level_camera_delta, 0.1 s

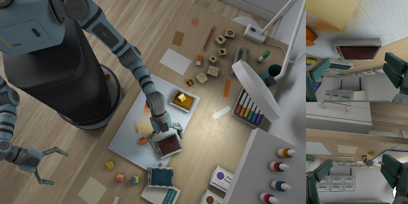R -389 987 3, 72 64 -28, 35 1 94, 112. L 64 1032 121, 23 77 -59, 93 0 36, 120. Camera 1087, 0 96 28, 100 0 0

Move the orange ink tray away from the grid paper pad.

R500500500500500500499 L505517486500500499500
